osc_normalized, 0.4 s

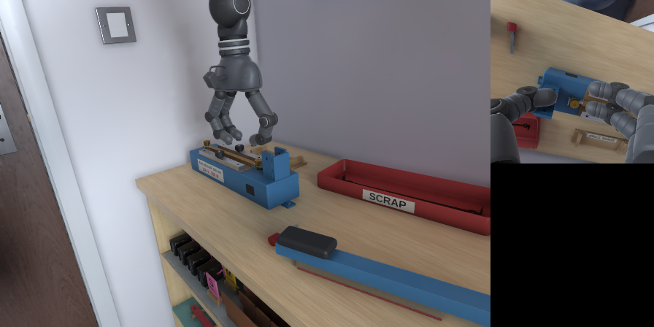R 660 -42 142, 0 1 -100, -16 99 1, 40, tips 0 -32 159, 15 31 160, -15 30 160. Camera 263 -570 339, 56 75 -35, 77 -62 -10

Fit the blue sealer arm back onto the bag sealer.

[-0.108, -0.588, -0.053, -0.005, -0.001, 0.720, 0.48, 0.000, 0.000, 0.000, 0.000, 0.000, 0.000, 0.000, 0.000, 0.000]
